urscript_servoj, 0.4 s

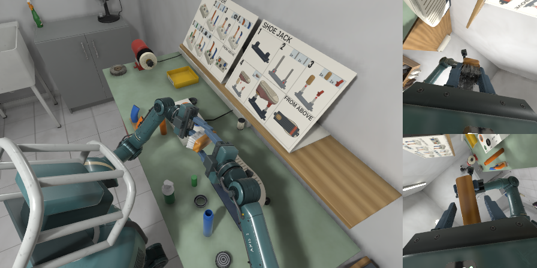R joints 93 27 -68 102 -59 34 91, 416 119 1199, 0 99 -16, -39 -15 -91, 65. L joints 41 42 -1 116 110 -62 -88, 443 162 1184, 34 -94 1, 38 15 91, 36. Torso joints 321. Base. Camera 188 -309 1749, 31 62 -72, 90 -44 0
servoj([1.6150, 0.4649, -1.1816, 1.7765, -1.0345, 0.5939, 1.5883]) # right
rq_move(104) # right
servoj([0.7222, 0.7404, -0.0195, 2.0265, 1.9170, -1.0907, -1.5312]) # left
rq_move(172) # left
set_torso([0.321])
set_base([0.000, 0.000, 0.0000])

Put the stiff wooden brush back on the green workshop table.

servoj([1.5932, 0.5386, -1.1370, 1.8126, -0.9910, 0.6404, 1.5584]) # right
servoj([0.7222, 0.7402, -0.0201, 2.0273, 1.9167, -1.0905, -1.5303]) # left
rq_move(255) # left
set_base([0.000, 0.000, -0.0004])
